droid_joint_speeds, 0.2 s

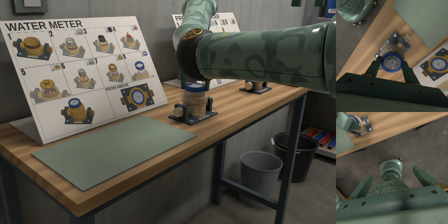R joints 147 30 -92 105 -92 123 -145, 398 -105 317, 0 0 -100, 0 -100 0, 110. L joints 93 6 -63 64 119 -136 -133, 612 49 88, 1 0 -100, 82 57 1, 56. Torso joints 215. Base. Camera 37 673 319, 69 -63 -35, -67 -74 2

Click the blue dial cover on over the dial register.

[0.00, 0.00, 0.00, 0.01, 0.00, 0.00, 0.01, 0.00, 0.04, 0.01, -0.01, 0.00, 0.06, -0.03, 0.03, 0.57, 0.002, 0.000, 0.000, 0.00]
